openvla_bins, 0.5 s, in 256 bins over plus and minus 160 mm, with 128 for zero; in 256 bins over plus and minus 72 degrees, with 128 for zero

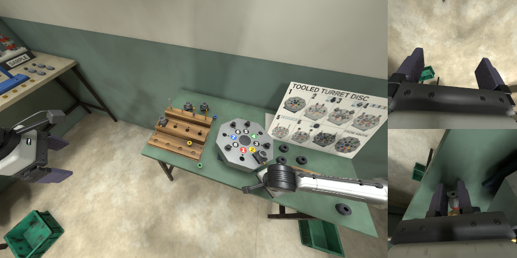R 308 240 559, 20 48 85, -43 -74 52, 21. L -359 82 347, 17 46 87, 54 69 -48, 94. Base. Head 0 55. Camera 628, 0 -57 -82

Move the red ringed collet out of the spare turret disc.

128 134 136 128 128 128 1 128 128 128 128 128 128 255 128 128 128 128 128
